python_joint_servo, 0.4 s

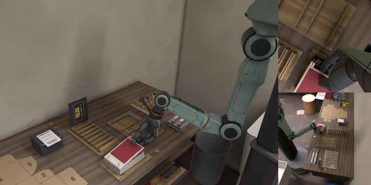R joints -40 -2 114 15 -96 129, 374 361 76, -3 85 -53, 10 -52 -85, 7, tips 19 43 149, 31 70 150, 8 70 150, -13 50 67. Torso joints 756. Base. Camera -426 928 899, 71 -51 -48, -57 -82 3
arm.servo_j([-0.704, -0.038, 1.993, 0.257, -1.675, 2.252])
arm.gripper.move(0.007)
arm.move_thumb(0.019, 0.043, 0.149)
arm.move_index(0.031, 0.070, 0.150)
arm.move_middle(0.008, 0.070, 0.150)
arm.move_ring(-0.013, 0.050, 0.067)
torso.move(0.756)
base.move(0.000, 0.000, 0.000)

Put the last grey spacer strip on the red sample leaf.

arm.servo_j([-0.755, 0.017, 2.018, 0.055, -1.877, 2.168])
arm.gripper.move(0.031)
arm.move_thumb(0.019, 0.031, 0.149)
arm.move_index(0.031, 0.082, 0.150)
arm.move_middle(0.008, 0.080, 0.150)
arm.move_ring(-0.013, 0.048, 0.078)
